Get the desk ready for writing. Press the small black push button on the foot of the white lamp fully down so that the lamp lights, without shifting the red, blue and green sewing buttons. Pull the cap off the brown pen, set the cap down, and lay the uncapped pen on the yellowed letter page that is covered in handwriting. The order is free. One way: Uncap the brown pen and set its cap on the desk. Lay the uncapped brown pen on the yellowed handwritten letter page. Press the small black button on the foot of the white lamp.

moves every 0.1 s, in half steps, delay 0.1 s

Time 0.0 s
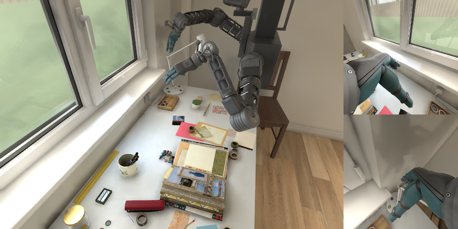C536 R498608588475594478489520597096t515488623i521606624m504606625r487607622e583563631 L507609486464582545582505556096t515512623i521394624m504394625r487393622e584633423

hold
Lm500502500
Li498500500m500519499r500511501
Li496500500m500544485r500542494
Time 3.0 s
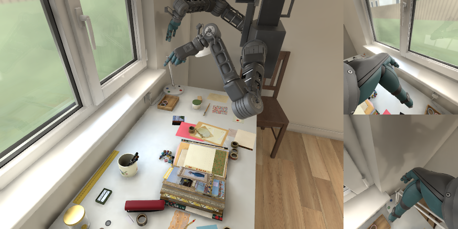C536 R498588588475594478489520597096t515488623i523606624m506606625r490540566e584545631 L507590486464582545582505556072t515512623i515394624m506456574r490460566e583615423

R500468500e498462502 L500468500e504466502
R500478500e498470504 L500480500e508478502
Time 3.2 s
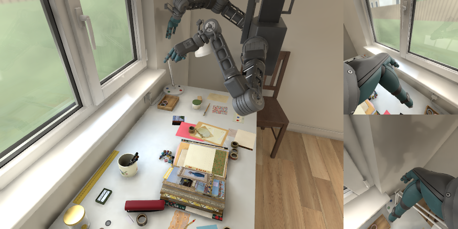C536 R498584588475594478489520597096t515488623i523606624m506606625r490540566e584541631 L507586486464582545582505556072t515512623i515394624m506456574r490460566e583610423

hold
hold
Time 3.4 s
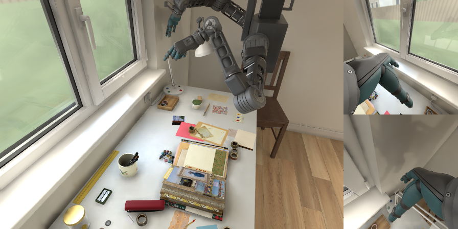C536 R498582588475594478489520597096t515488623i523606624m506606625r490540566e583538631 L507584486464582544582505556072t515512623i515394624m506456574r490460566e584608423

R500502500
hold
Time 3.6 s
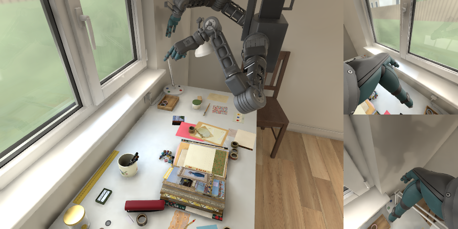C536 R498583589475594478489520597096t515488623i523606624m506606625r490540566e583537631 L507584486464582545583505556072t515512623i515394624m506456574r490460566e584608423

hold
B500501500
B500505500
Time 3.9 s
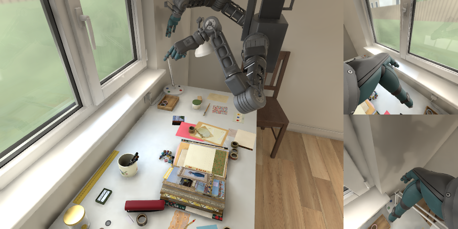C536 R498583589475594478489520597096t515488623i523606624m506606625r490540566e583537631 L507584486464582545582505556072t515512623i515394624m506456574r490460566e584608423

B500510500
B500517499
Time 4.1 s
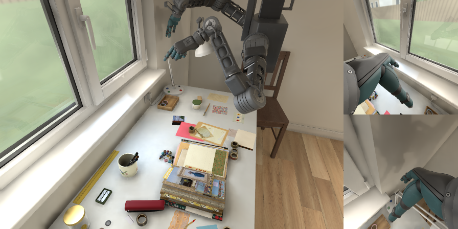C536 R498583588475594478489520597096t515488623i523606624m506606625r490540566e583537630 L507584485464582545582505556072t515512623i515394624m506456574r490460566e584608422

B500523499
B500529499
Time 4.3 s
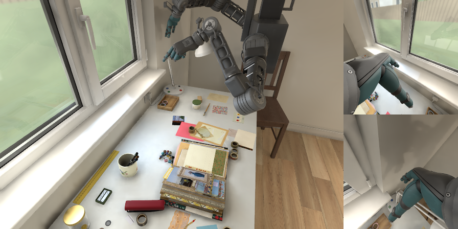C536 R497583586475594478489520597096t515488623i523606624m506606625r490540566e582537627 L506584483464582545582505556072t515512623i515394624m506456574r490460566e583608419

B500534499
B500539499
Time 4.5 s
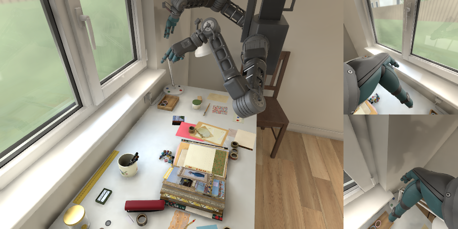C536 R495583580475594478490520597096t515488623i523606624m506606625r490540566e580537622 L503584477464582545583505556072t515512623i515394624m506456574r490460566e581608414

B500544498
B500548498
